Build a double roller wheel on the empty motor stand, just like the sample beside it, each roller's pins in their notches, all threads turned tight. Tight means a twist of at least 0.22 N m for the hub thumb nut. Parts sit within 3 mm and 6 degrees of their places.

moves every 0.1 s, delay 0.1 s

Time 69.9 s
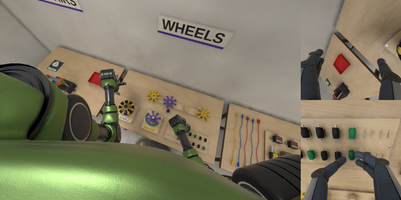C566 R562745290507600498404507527021t500481646i512518647m488518647e558652220 L433703373492583556512556418126t500575645i512426647m488426647e448653271

hold
hold
hold
R500505500500499500500t500498500i500503500m500502500
R500510500
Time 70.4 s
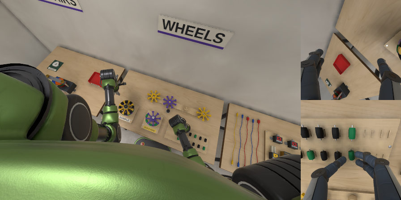C566 R562745290506600498404507527021t500481646i512518647m488518647e558652220 L433703373492583556512556418126t500575645i512426647m488426647e448653271

R500514500i500502500
R501514499
hold
R500504500
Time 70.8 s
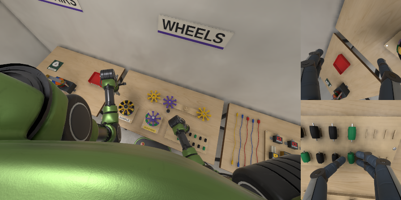C566 R562749290507600498404507526025t500479646i512520647m488520647e558653222 L433703373492583555512556418126t500575645i512426647m488426647e448653271

hold
hold
hold
Rt500505500i500496500m500495500
Rt500506500i500495500m500494500
